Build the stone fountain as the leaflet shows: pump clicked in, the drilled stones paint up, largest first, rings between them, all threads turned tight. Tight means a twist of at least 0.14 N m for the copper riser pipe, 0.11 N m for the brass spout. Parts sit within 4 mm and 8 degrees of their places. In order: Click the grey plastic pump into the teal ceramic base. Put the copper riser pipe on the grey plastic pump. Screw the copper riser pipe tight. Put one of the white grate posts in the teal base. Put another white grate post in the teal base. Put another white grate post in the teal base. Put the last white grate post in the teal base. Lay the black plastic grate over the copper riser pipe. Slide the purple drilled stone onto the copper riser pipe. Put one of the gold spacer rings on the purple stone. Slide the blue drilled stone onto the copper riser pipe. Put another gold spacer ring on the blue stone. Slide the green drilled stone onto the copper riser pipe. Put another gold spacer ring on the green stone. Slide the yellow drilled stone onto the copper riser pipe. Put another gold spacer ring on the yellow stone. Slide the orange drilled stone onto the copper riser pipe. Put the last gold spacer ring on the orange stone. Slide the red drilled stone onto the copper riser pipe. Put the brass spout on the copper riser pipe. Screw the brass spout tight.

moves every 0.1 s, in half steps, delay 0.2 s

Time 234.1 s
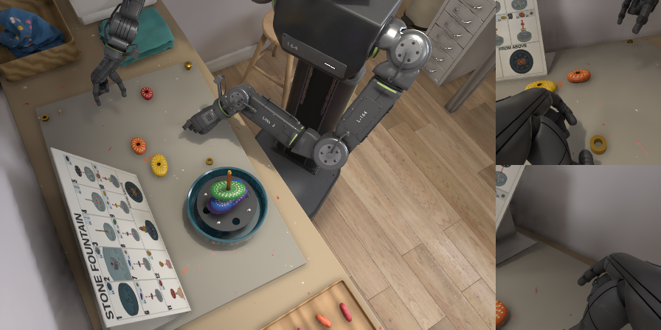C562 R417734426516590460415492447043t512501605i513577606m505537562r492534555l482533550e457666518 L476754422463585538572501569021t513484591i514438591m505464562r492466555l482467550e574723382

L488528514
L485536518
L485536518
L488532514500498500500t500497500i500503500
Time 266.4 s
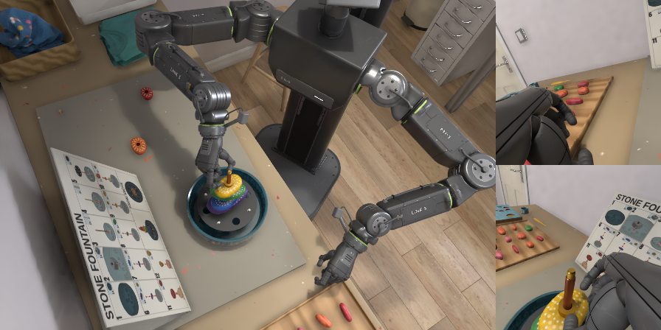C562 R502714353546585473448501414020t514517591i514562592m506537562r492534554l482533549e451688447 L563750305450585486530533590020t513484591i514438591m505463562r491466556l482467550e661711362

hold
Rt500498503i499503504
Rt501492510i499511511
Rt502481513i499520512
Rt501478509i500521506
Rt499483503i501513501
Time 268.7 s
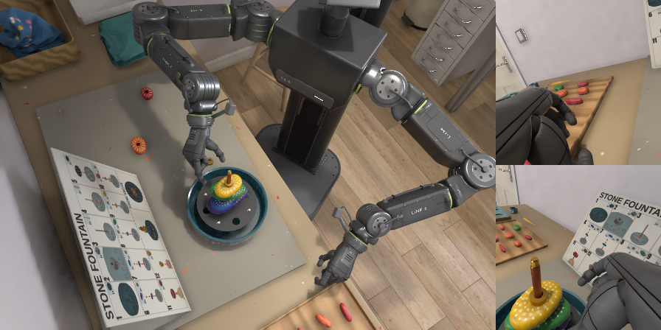C562 R489717362542585469441500419043t513501605i513575605m506537562r492534555l482532550e447691460 L563750305450585486530533590020t513484591i514438591m505463562r491466556l482467550e661711362

R449536549502514500500t500501500i500503500l500501500
R469520532t500498500r500500501l500500501
hold
R495504507
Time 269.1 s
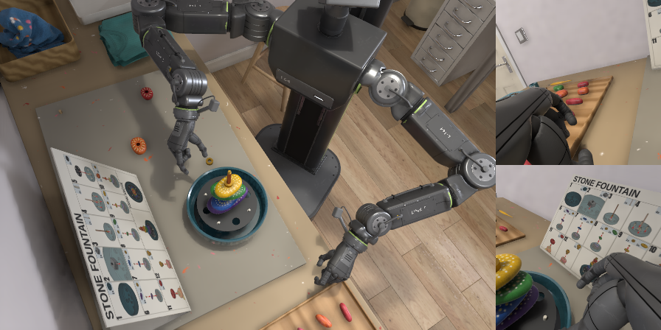C562 R480723369540585466434500425040t513503605i513574605m506537563r492534556l482533550e445694471 L562750306450585486530533590020t513484591i514438591m505463562r491466556l482467550e661711362

hold
hold
hold
hold
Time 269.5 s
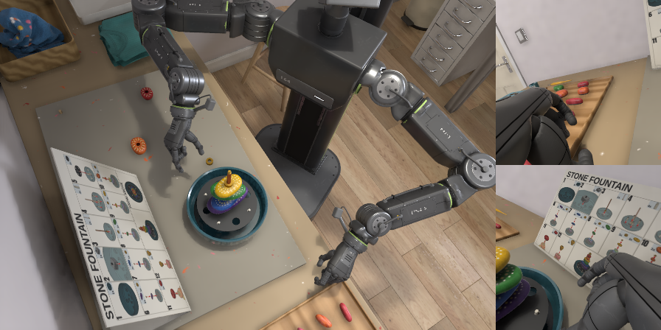C562 R479724371539585466434501425041t513502605i513575605m506537563r492534556l482533550e445695472 L562750305450585486530533590020t513484591i514438591m505463562r491466556l482467550e661711362

R502494502 L502494502
R502488502e500486500 L502488502e498496500
R502478502e500476500 L502478502e498486500
R500468502e500466500 L500468502e498474500
R500458502e500458500 L500458502e498462500
R500448502e500450500 L500448502e498452500
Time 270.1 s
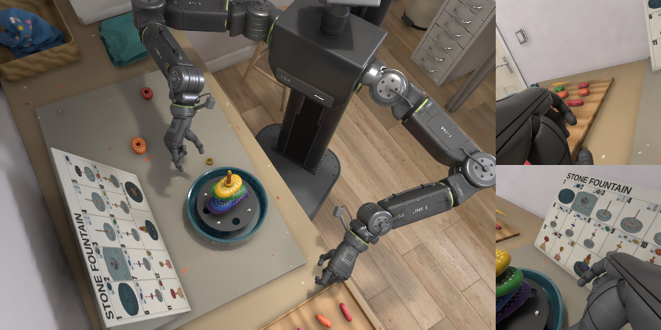C562 R479721371539585466434501425041t513502605i513575605m506537563r492534556l482533550e445692472 L563748305450585486530533590020t513484591i514438591m505463562r491466556l482467550e661709362

R500438502e500442500 L500438502e498444500
R502430502e500438498 L502430502e500440500
R502428502e500436498 L502428502e498438498
R502436502e500442498 L502436502e498444498
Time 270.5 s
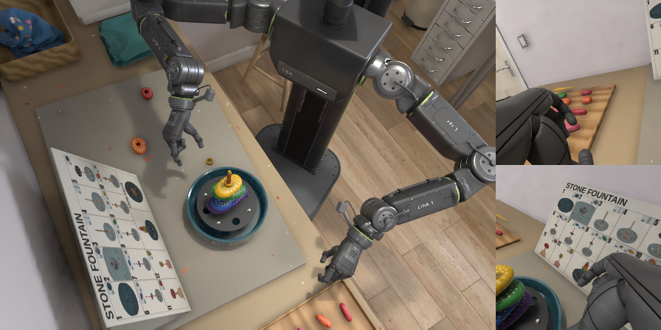C562 R479712371539585466434501425041t513502605i513575605m506537563r492534556l482533550e445683472 L563739305450585486530533590020t513484591i514438591m505463562r491466556l482467550e661701362

R500444502e500448500 L500444502e498450498
R500454502e500454500 L500452502e498456500
R500448502e500450500 L500448502e498452500
R500446502e500448500 L502446502e498448500
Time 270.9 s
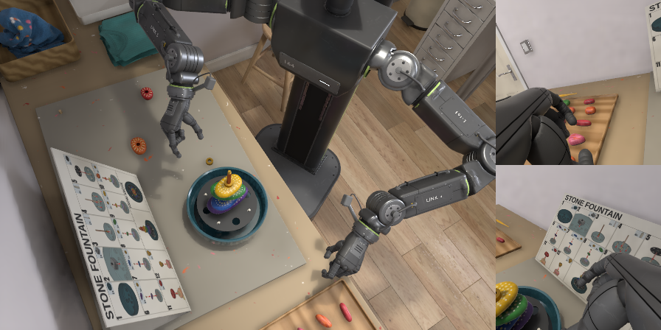C562 R479703371539585466434501425041t513502605i513575605m506537563r492534556l482533550e445674472 L563729305450585486530533590020t513484591i514438591m505463562r491466556l482467550e661692362

R500444502e500446500 L502446502e498448500
R502444502e500446500 L502444502e498446500
R502442502e500444500 L500440502e498444498
R502446502e500448500 L500444502e498448498
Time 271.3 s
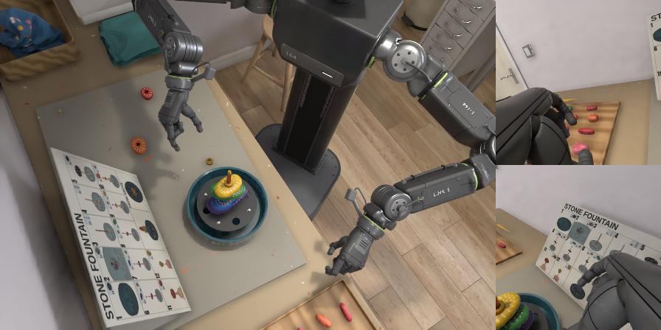C562 R479694370539585466434501425041t513502605i513575605m506537563r492534556l482533550e445665472 L563721305450585486530533590020t513484591i514438591m505463562r491466556l482467550e661684362

R500450502e500452500 L500450502e498454498
R500458502e500458500 L502458502e498458500
R500452502e500454500 L502452502e498456500
R501452504e500454500 L500452502e498454500
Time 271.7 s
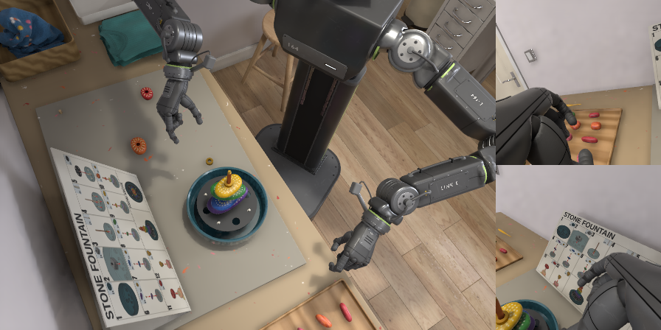C562 R479685370539585466434501425041t513502605i513575605m506537563r492534556l482533550e445657472 L563712305450586486530533590020t513484591i514438591m505463562r491466556l482467550e661676362

R501444504e500448500 L500444502e496448497
R501448504e500448500 L499448504e496450497
R500448502e500450498 L502448502e498452500
R500446502e500448498 L502446502e498450500
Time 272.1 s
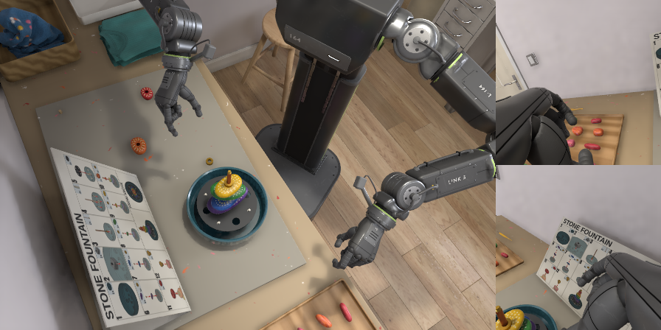C562 R479678371539585466434501425041t513502605i513575605m506537563r492534556l482533550e445649472 L563705305450585486530533590020t513484591i514438591m505463562r491466556l482467550e661668362

R500446502e500446498 L500444502e496446497
R500444502e500444500 L500442502e496446497
R502446502e500446500 L499446504e498448498
R502450502e500452500 L501450504e498454500
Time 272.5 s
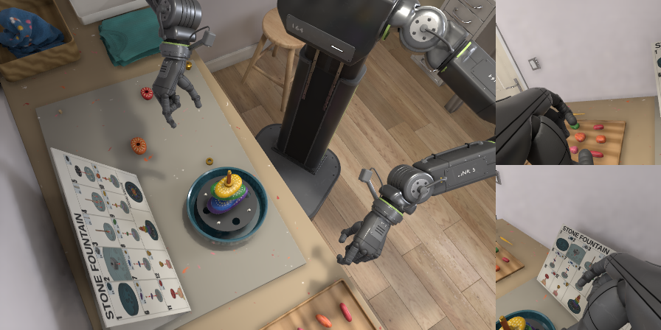C562 R479670370539585466434501425041t513502605i513575605m506537563r492534556l482533550e445641472 L563696305450585486530533590020t513484591i514438591m505463562r491466556l482467550e661659362

R502450502e500454498 L502450502e498454500
R500446502e500450500 L502446502e498450500
R500446502e500448500 L500446502e496448497
R499448504e500448500 L500448502e496450497
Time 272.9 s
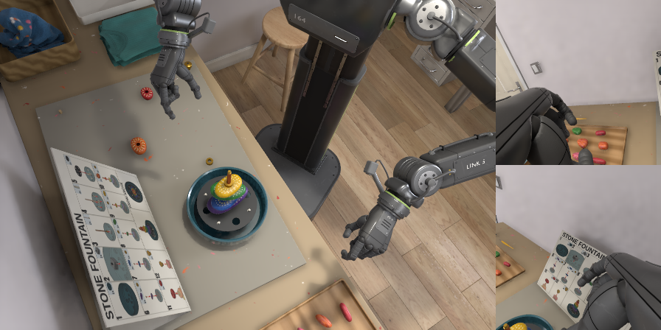C562 R479662370539585466434501425041t513502605i513575605m506537563r492534556l482533550e445633472 L563688305450585486530533590020t513484591i514438591m505463562r491466556l482467550e661651362

R501448504e500448500 L500446502e496450497
R501448504e500450500 L502448502e498452500
R502446502e500448498 L501446504e498450500
R500446502e500448498 L501448504e498450500
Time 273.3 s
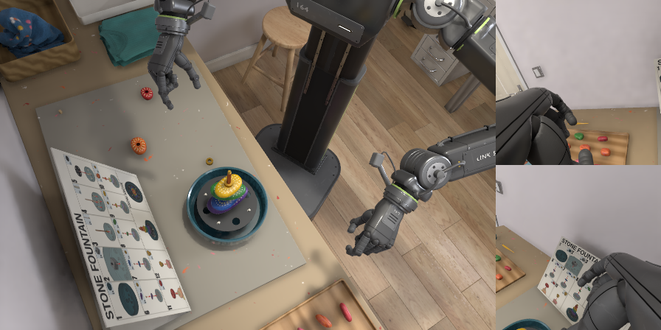C562 R479652371539585466434501425041t513502605i513575605m506537563r492534556l482533550e445625472 L563679305450585486530533590020t513484591i514438591m505463562r491466556l482467550e661643362

R500450502e500448500 L499450504e496450497
R500460502e500454500 L500458502e496454497
R500470502e500464500 L500468502e496464497
R500480502
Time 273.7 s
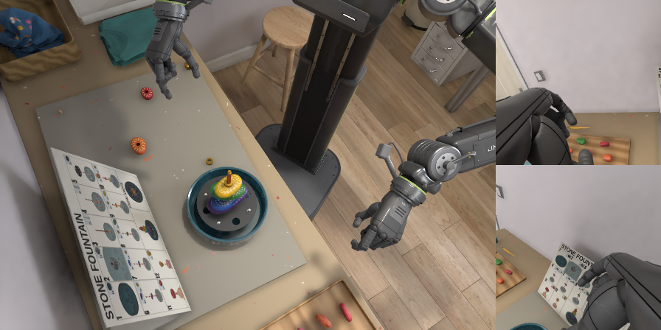C562 R479646370539585466434501425041t513502605i513575605m506537563r492534556l482533550e445616472 L563672305450586486530533590020t513484591i514438591m505463562r491466556l482467550e661635362

hold
R501494504
hold
hold
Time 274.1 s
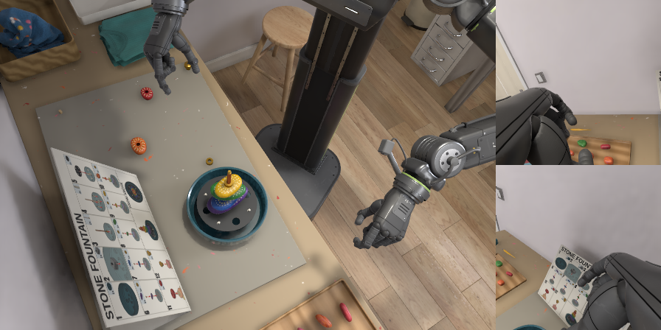C562 R479644370539585466434501425041t513502605i513575605m506537563r492534556l482533550e445614472 L563670305450585486530533590020t513484591i514438591m505463562r491466556l482467550e661632362

L501496504
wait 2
R500500502
R500502498498498500500
R499504490496496499500e499514492
R499508480494494497500e498528488 L500498502
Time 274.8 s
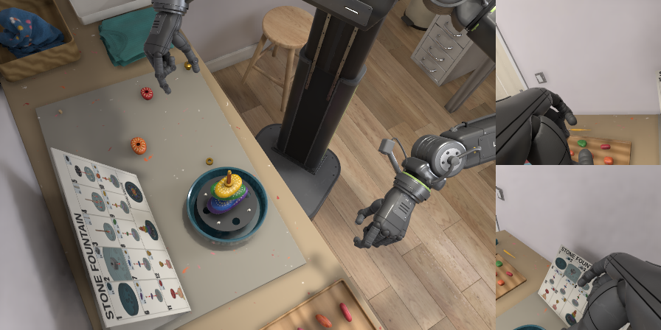C562 R479644370539585466434500425041t513502605i513575605m506537563r492534556l482533550e445614472 L563670306450585486530533590020t513484591i514438591m505463562r491466556l482467550e661632362

R496516471490492497500e499540480
R491524462488492496500e503560476
R486534456486492496500e506576475
R477544452483492493500e509588481
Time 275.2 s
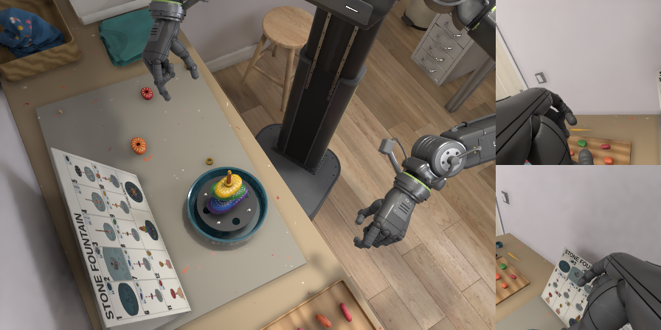C562 R478646365542583464437498422041t513502605i513575605m506537563r492534556l482533550e445619470 L563670305450585486530533590020t513484591i514438591m505463562r491466556l482467550e661632362

R466560453481496491500e517604482
R453576459481500491500e523616493
R438596469483506492500e532626503
R422618483485512494500e542632516
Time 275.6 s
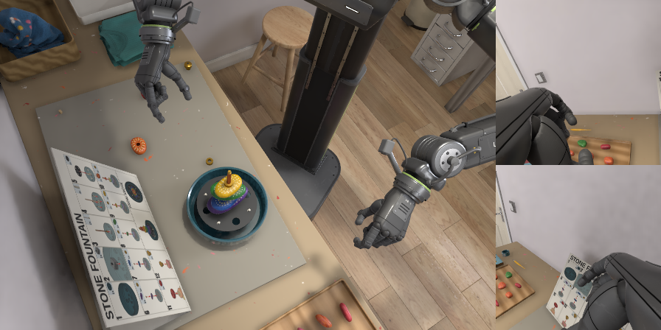C562 R474654358547578459440494421041t513502605i513575605m506537563r492534556l482533550e447634467 L563670305450586486530533590020t513484591i514438591m505463562r491466556l482467550e661631362

R409642503487518494500e552634530
R399666528492524497500e563632543
R393688557498530498500e571626557
R393704588506534501500e577616568
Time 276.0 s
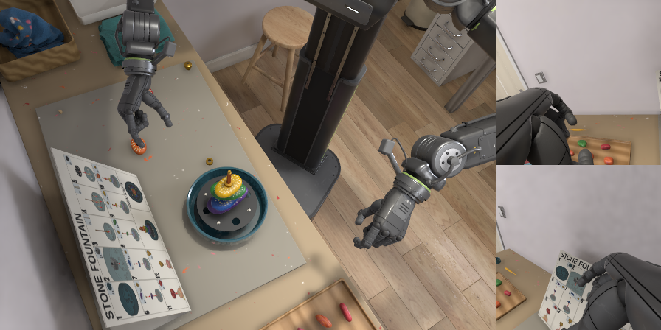C562 R461674356546573450434491426041t513502605i513575605m506537563r492534556l482533550e454655470 L563670305450586486530533590020t513484591i514438591m505463562r491466556l482467550e661631362

R396712617512534504500e580602574
R407712642517534507500e582586578
R421702658523532507500e580570578
R438686665525530508500e576556574
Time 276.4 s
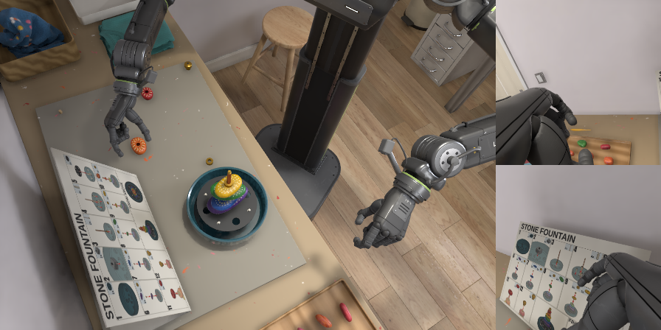C562 R444706371537576446422494438041t513502605i513575605m506537563r492534556l482533550e466671482 L563670305450585486530533590020t513484591i514438591m505463562r491466556l482467550e661631362

R453660659525526508500e567542566
R467630643523520505500e557532555
R479598616520516505500
R488564581514510504500
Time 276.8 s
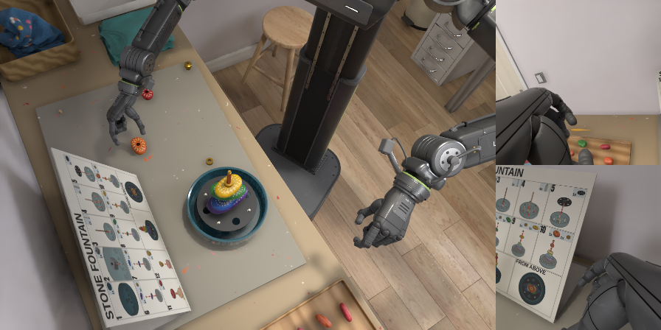C562 R434736398526584453413499450041t513502605i513575605m506537563r492534556l482533550e476679493 L563670306450585486530533590020t513484591i514438591m505463562r491466556l482467550e661631362

R493534546
hold
hold
hold
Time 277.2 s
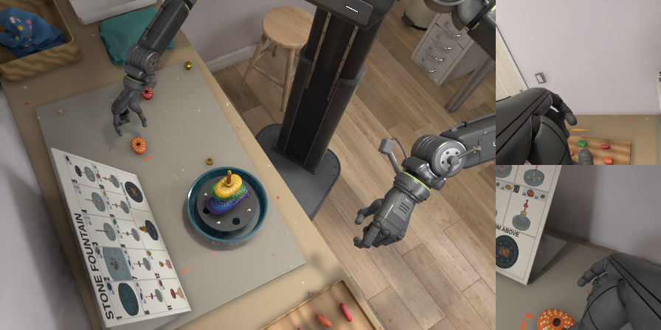C562 R433742406524586456412500453041t513502605i513575605m506537563r492534556l482533550e480680497 L562670305450585486530533590020t513484591i514438591m505463562r491466556l482467550e661631362

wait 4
R504498501
hold
hold
hold
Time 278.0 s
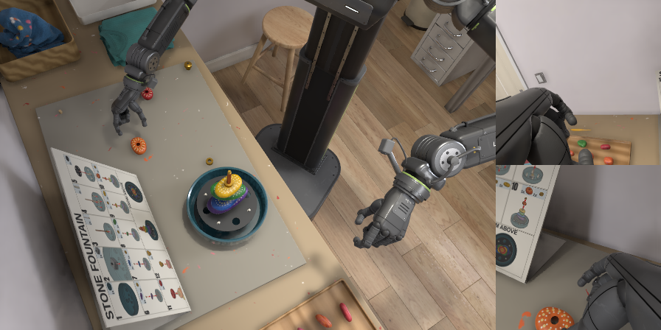C562 R433742406523587456412500453041t513502605i513575605m506537563r492534556l482533550e480680497 L562670305450585486530533590020t513484591i514438591m505463562r491466556l482467550e661631362

R499516504
R499532504
R500542502
R500540500500502500500
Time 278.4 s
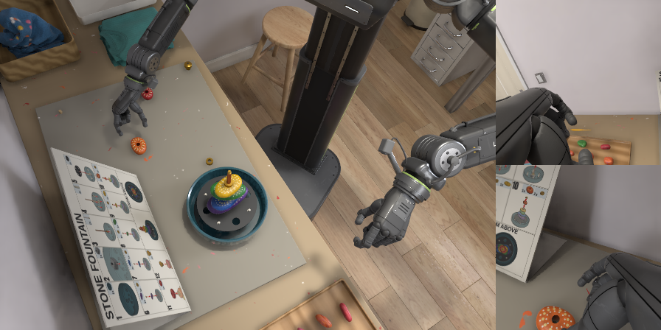C562 R433744406524587456412500453041t513502605i513575605m506537563r492534556l482533550e480680496 L563670305450585486530533590020t513484591i514438591m505463562r491466556l482467550e661631362

R500528500
hold
hold
hold
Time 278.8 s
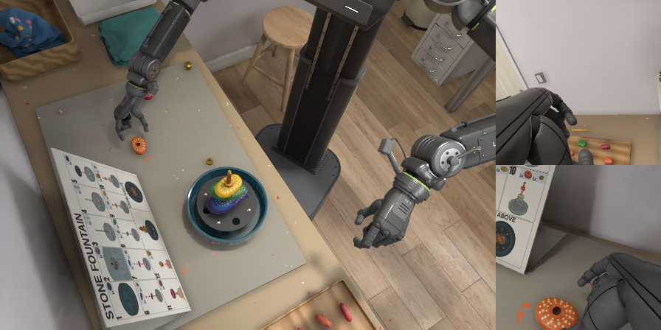C562 R433749406523586456412500453041t513502605i513575605m506537563r492534556l482533550e481681494 L562670305450585486530533590020t513484591i514438591m505463562r491466556l482467550e661631362

hold
R505510497
R507520493500498500500
R510530487
R510536483i500498500
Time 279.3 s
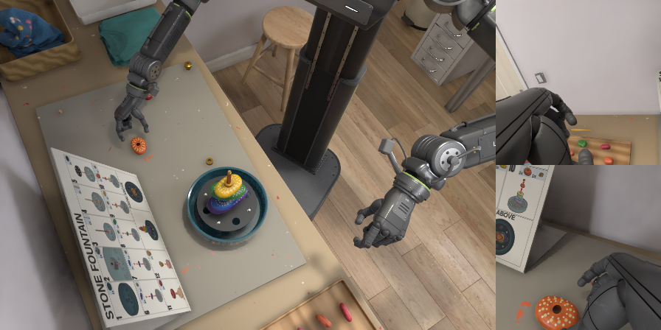C562 R433751405524587456412500453041t513502605i513575605m506537563r492534556l482533550e481682493 L563670305450585486530533590020t513484591i514438591m505463562r491466556l482467550e661631362

R510538483t500502500i500495500
R510532485
R507522491i500495500
Rt500502500i500495500
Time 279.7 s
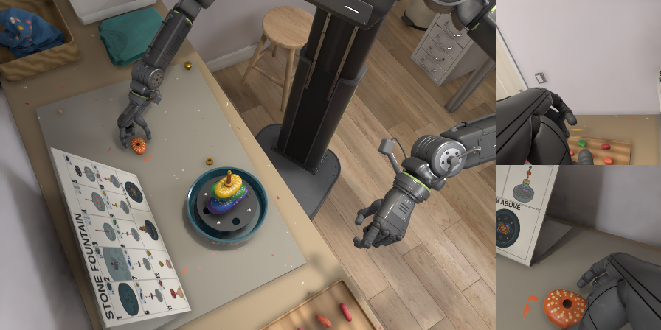C562 R435757402524586456412500453038t513504605i513571605m506537563r492534556l482533550e481683488 L562670305450585486530533590020t513484591i514438591m505463562r491466556l482467550e661631362

Ri500495500
Rt500502500i500495500
Rt500502500i500495500
Ri500501500
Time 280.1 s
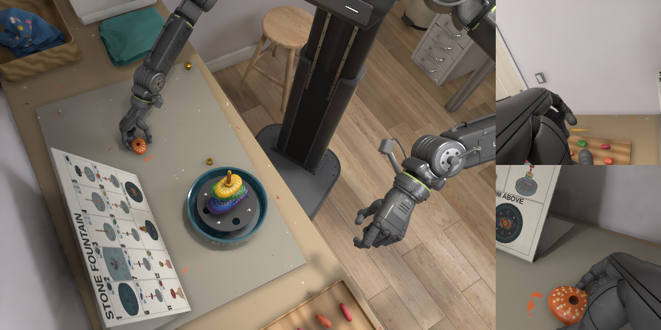C562 R435758402524587456412500453033t513506605i513566605m506537563r492534556l482533550e481684486 L563670305450585486530533590020t513484591i514438591m505463562r491466556l482467550e661631362

Rt500502500i500502500
Rt500503500
hold
Rt500503500
Rt500504500
hold
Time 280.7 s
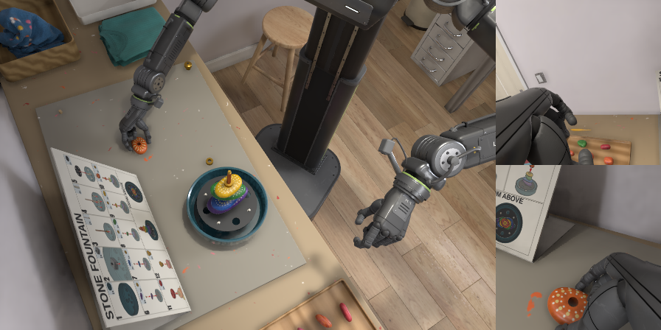C562 R435758402524587456412500453029t513510605i513567605m506537563r492534556l482533550e481684486 L563670305450585486530533590020t513484591i514438591m505463562r491466556l482467550e661631362

Rt500500499i500499500
Rt500505499i500494499m500500499r500500499l500500499
Rt500512498i501486498m500500497r500500497l500500498
Rt501519497i502481496
Rm500500497l501500498
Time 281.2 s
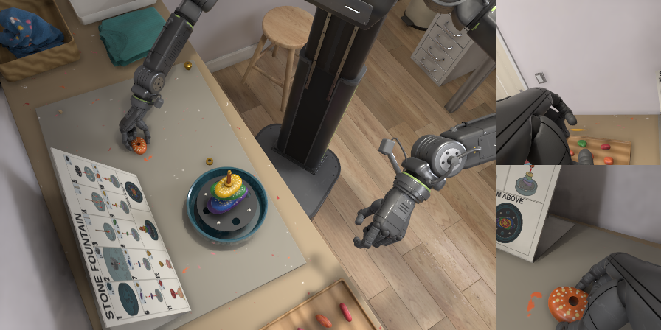C562 R435758402524587456412500453025t513513604i513564605m506537561r492534554l482533549e481684486 L562670305450585486530533590020t513484591i514438591m505463562r491466556l482467550e661631362

Rt501519496i502482496m500500497r500500498l501500498
Rr500500498
R502498502m500500497r500500498l500500498
R504482501500498500500i502481496r500500498l500500498
R510462497500492500500
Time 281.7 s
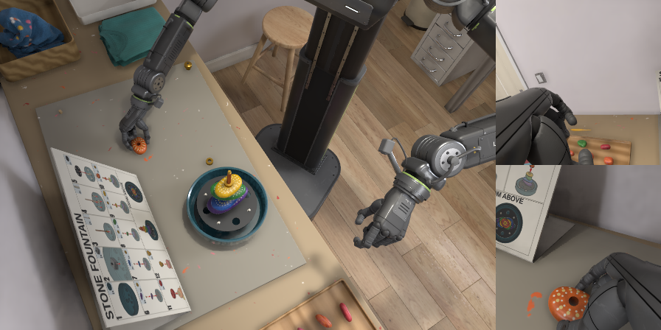C562 R435758402524587456412500453024t513514604i513564605m506537557r492534551l483533547e481684486 L563670305450585486530533590020t513484591i514438591m505463562r491466556l482467550e661631362

R535438485500480500500m500500498r499500498l500500498
R565420469500468500500
R591408454500458500500
R607400445500454500500m500501498r500501499l500501499
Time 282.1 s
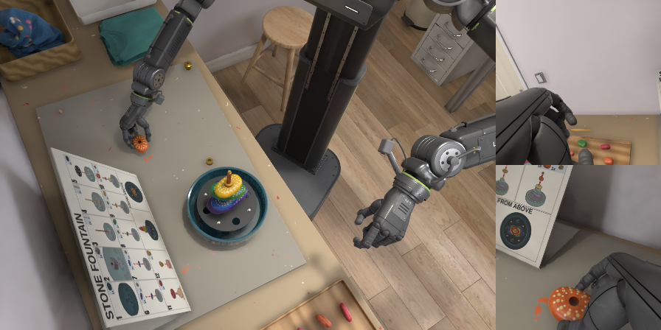C562 R440750399527587458416500446024t513514604i512564605m506537555r492534549l482533544e481682490 L562670305450585486530533590020t513484591i514438591m505463562r491466556l482467550e661631362

R612392435498452498500
R611386431498454498500
R609382429498454498500
R605382426500456498500r500501499l500501499
